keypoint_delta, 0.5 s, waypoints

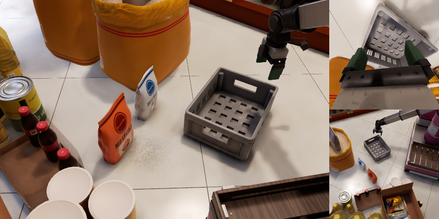R 382 621 828, 0 100 0, 18 0 -98, 94. Camera 854, 1 71 70, 100 -1 0

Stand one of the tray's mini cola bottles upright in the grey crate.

R469494487517500465492498529
